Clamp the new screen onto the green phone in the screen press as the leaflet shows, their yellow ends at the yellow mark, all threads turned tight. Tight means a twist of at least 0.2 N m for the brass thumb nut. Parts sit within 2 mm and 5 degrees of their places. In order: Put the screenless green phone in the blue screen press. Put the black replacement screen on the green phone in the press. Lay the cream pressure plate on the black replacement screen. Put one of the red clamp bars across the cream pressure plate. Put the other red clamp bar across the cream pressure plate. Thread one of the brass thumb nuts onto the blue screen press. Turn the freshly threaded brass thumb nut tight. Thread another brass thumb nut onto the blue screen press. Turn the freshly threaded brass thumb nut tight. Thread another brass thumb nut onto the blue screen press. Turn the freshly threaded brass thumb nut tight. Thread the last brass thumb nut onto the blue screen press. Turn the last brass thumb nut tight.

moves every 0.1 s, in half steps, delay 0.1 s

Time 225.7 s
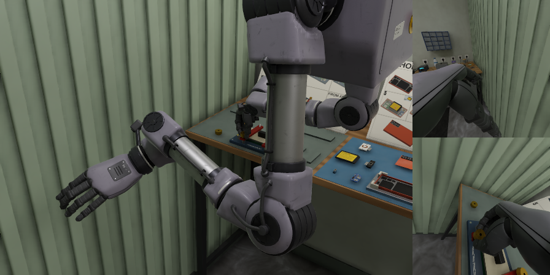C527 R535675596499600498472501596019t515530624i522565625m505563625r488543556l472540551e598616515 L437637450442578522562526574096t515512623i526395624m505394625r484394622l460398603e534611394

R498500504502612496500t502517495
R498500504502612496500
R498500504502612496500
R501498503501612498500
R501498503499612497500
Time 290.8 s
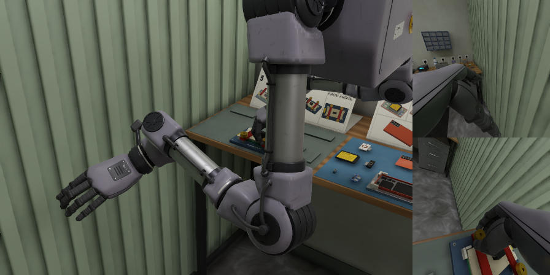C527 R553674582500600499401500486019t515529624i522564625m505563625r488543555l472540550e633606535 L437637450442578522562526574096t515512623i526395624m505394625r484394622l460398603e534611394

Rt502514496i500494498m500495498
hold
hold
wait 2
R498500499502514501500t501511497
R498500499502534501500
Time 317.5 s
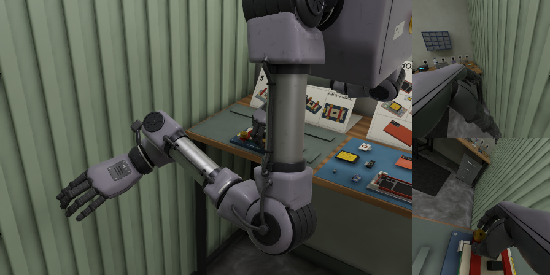C527 R553675582500600502420501439035t515522624i523571625m505572625r489540566l473538559e626606542 L437637450442578522562526574096t515512623i526395624m505394625r484394622l460398603e534611394

R498498499498390499500t500504500i500497500m500496500
R498498499498398499500
R498498499497434497500t500504500i500497500m500496500
R498496499497474497500t500503500i500497500m500496500
Rt500503500i500497500m500496500
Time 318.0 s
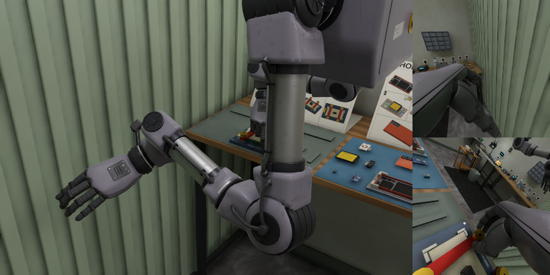C527 R552675582499600501485500401027t515526624i522568625m505568625r489540566l473538559e601608546 L437637450442578522562526574096t515512623i526395624m505394625r484394622l460398603e534611394

Rt500503500i500497500m500496500
Rt500499500i500497500
R500500500500504500500t500503500i500499500m500499500
R500502500500516500500t501512497i500496499m500496498r500501498l500500498
R500502500500534500500t502520494i499493498m500493497r500500497
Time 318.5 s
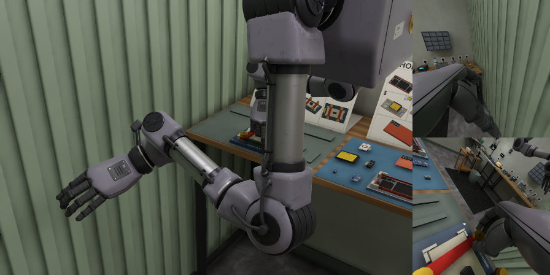C527 R552674582500600500485500401022t515527624i522565625m505564625r489540566l473538559e600608547 L437637450442578522562526574096t515512623i526395624m505394625r484394622l460398603e534611394

R500502500500566500500t502520493i499492497m500492496l500500497
R501502498502594501500t502520494i499490498m500490497r500500497
R501500498502608501500i499490497r500500497l500500498
R501500498499610502500l500500498
R501502498499610502500t503519494m500491496r500500497l500500498
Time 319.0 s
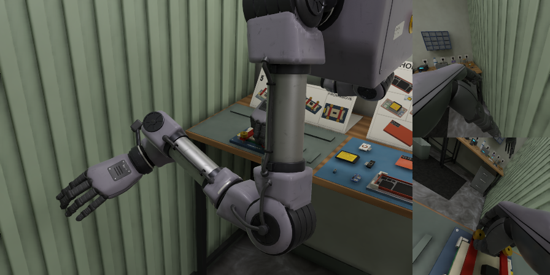C527 R552675582501600501423501436019t514530624i522564625m505562625r489540561l473538556e619607544 L437637450442579522563526574096t515512623i526395624m505394625r484394622l460398603e534611394

R501502498501608503500t503517495i499492498m500492497l500501498
R501502498501610503500t503516495i499493498m500493497r500501497l500501498
R501502498501610503500t502515496m500494498l500501498
R499502497502608501500t502514496i499493498r500501498l500501498
R499502497503610499500i499494498r500501499
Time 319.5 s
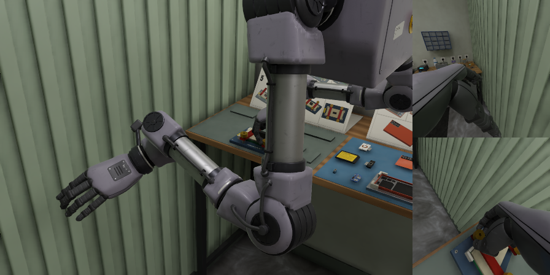C527 R553675582500600499404500529019t515530624i522565625m505563625r488541557l473539552e634607527 L437637450442579522563526574096t515512623i526395624m505394625r484394622l460398603e534611394

R498502499503610499500r500501499l500501499
R498500499503602499500t502513496r500502499
R498500499503560499500
R498500499503524499500t502514496
hold
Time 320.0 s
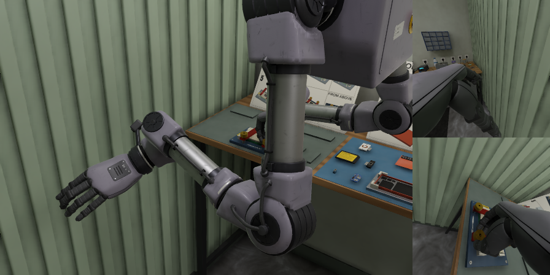C527 R552675582499600499451500587019t514529624i522564625m505563625r488543556l472540551e622613505 L437637450442578522562526574096t515512623i526395624m505394625r484394622l460398603e534611394

Rt503516496i499493499m500493497
R500500500501504498500t504520494i499491498m500490496
R500500500500516500500t506531487i499485495m500485493r500499501
R498502499500530500500t506532486i499484494m500484492
R498500499500538500500t506534486i499483494m500483492
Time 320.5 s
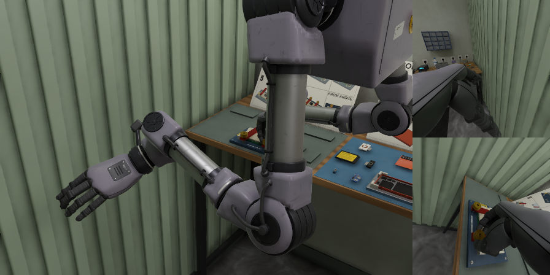C527 R553675582500600500459500591018t514530624i522564625m505562625r488543556l472540551e620613503 L437637450442578522562526574096t515512623i526395624m505394625r484394622l460398603e534611394

R498500499500538500500
R498500499500538500500r500501499
R500500500501534498500
R500500500501522498500t507532486
hold
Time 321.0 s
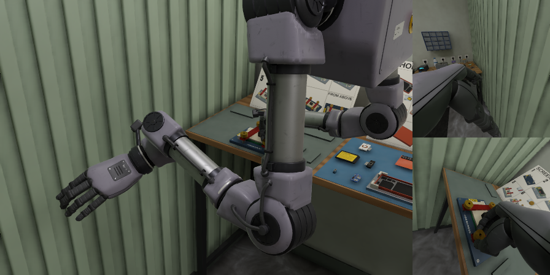C527 R552675582500600500490500599018t513530624i522564625m505563625r488543556l472540551e612614500 L437637450442578522562526574096t515512623i526395624m505394625r484394622l460398603e534611394

R500500500500502500500t508531487i499485495m500484493
hold
R500500500500504500500
R500500500500514500500t507530488m500485493
R498502499500526500500
R497500501500532500500
